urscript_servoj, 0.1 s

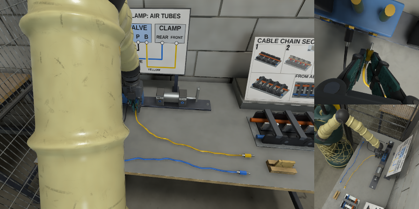R joints 144 2 1 103 -3 -41 11, 753 -226 60, 1 0 -100, -16 -99 0, 14. Torso joints 527. Camera 161 -316 651, 71 -2 -70, -5 -100 -3
servoj([2.5176, 0.0265, 0.0167, 1.7896, -0.0519, -0.7167, 0.1960])
rq_move(222)
set_torso([0.527])

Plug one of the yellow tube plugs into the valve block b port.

servoj([2.5126, 0.0260, 0.0182, 1.7800, -0.0509, -0.7283, 0.1962])
rq_move(254)
